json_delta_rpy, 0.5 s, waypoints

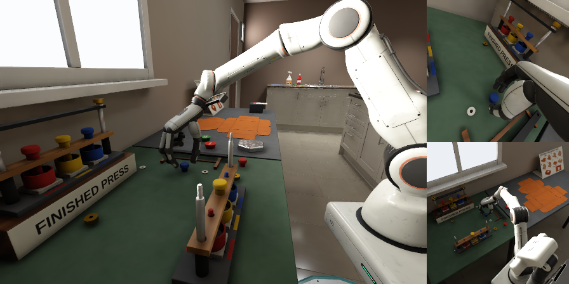R 640 -206 41, -6 12 -99, 88 47 0, 44, tips 21 34 176, 34 100 178, 9 99 178, -14 57 93, -31 55 84. Base. Camera 509 453 337, 4 -94 -33, -100 -4 0

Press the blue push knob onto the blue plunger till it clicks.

{"arm": {"position": {"x": 0.3, "y": 0.2, "z": -11.7}, "rotation": {"roll": 0.0, "pitch": -0.1, "yaw": 0.0}, "thumb": {"thumb_x": 0.0, "thumb_y": 0.1, "thumb_z": 0.0}, "index": {"index_x": 0.0, "index_y": 0.1, "index_z": 0.0}, "middle": {"middle_x": 0.0, "middle_y": -0.1, "middle_z": 0.0}, "ring": {"ring_x": -0.1, "ring_y": -0.3, "ring_z": 0.6}, "little": {"little_x": 0.3, "little_y": 0.1, "little_z": 0.1}}}
